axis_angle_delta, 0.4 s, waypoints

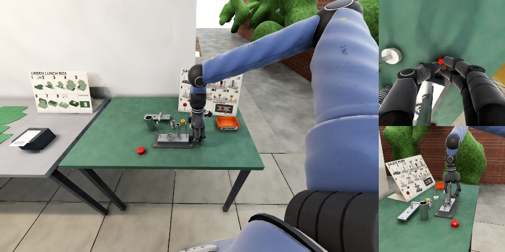R 621 -265 32, -5 0 -100, -100 3 5, 1, tips 0 -13 176, 15 12 178, -15 9 178. Camera 134 -36 607, 69 -26 -67, -36 -93 0

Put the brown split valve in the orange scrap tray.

position: 0.0 0.0 0.9; gripper: 0.0; thumb: 0.0 0.8 -0.3; index: 0.0 -0.6 -0.3; middle: 0.0 -0.4 -0.2
